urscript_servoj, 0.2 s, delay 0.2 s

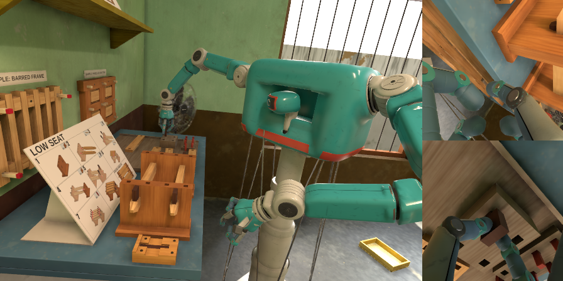R joints -4 104 -65 72 -34 39 -17, 124 -769 89, 0 -1 -100, -77 64 0, 6, tips 0 -9 122, 92 0 112, 0 10 122, -91 0 113. L joints 47 46 -75 100 -106 27 26, 432 69 79, 20 -70 -68, 81 -27 52, 6, tips 0 0 123, 19 0 91, 0 -19 91, -19 0 91. Torso joints 593. Base. Camera 866 456 505, -64 -70 -31, -76 65 10
servoj([-0.0658, 1.8236, -1.1340, 1.2536, -0.6009, 0.6720, -0.2931]) # right
rq_move(242) # right
set_thumb([0.000, -0.009, 0.122]) # right
set_index([0.092, 0.000, 0.112]) # right
set_middle([0.000, 0.010, 0.122]) # right
set_ring([-0.091, 0.000, 0.113]) # right
servoj([0.8242, 0.7986, -1.3036, 1.7380, -1.8520, 0.4724, 0.4547]) # left
rq_move(243) # left
set_thumb([0.000, 0.000, 0.123]) # left
set_index([0.019, 0.000, 0.091]) # left
set_middle([0.000, -0.019, 0.091]) # left
set_ring([-0.019, 0.000, 0.091]) # left
set_torso([0.593])
set_base([0.000, 0.000, 0.0000])

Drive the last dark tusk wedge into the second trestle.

servoj([-0.0799, 1.9918, -1.1148, 1.3892, -0.5401, 0.6996, -0.2792]) # right
rq_move(255) # right
set_thumb([0.000, 0.005, 0.114]) # right
set_index([0.083, 0.000, 0.118]) # right
set_middle([0.000, -0.013, 0.107]) # right
set_ring([-0.084, 0.000, 0.117]) # right
rq_move(244) # left
set_index([0.019, 0.000, 0.092]) # left
set_middle([0.000, -0.020, 0.091]) # left
set_ring([-0.019, 0.000, 0.092]) # left
set_base([0.000, 0.000, -0.0001])
